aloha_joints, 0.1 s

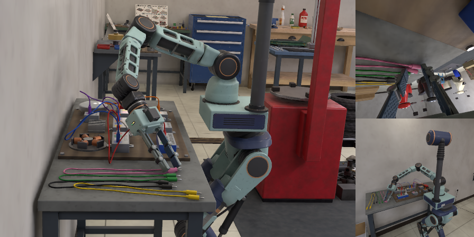R joints -8 68 61 90 -11 40 98, 283 549 27, -48 56 -68, -75 -66 -1, 38. Torso joints 306. Base. Camera 439 2002 548, -11 -96 -25, -99 10 5
[-0.142, 1.182, 1.059, 1.563, -0.184, 0.691, 1.714, 0.27, 0.306, 0.000, 0.000, 0.000]

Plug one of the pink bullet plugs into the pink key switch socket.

[-0.156, 1.188, 1.051, 1.550, -0.188, 0.704, 1.717, 0.00, 0.305, 0.000, 0.000, 0.000]
